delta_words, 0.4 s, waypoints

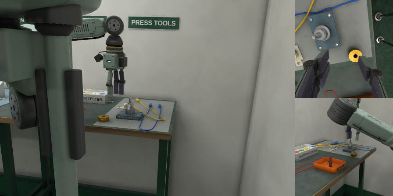R -121 186 862, 0 100 1, -37 1 -93, 56. Camera 301, 1 23 97, 100 -4 0

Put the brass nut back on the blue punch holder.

R left 37 down 64 near 22 tipaway 0 open 6
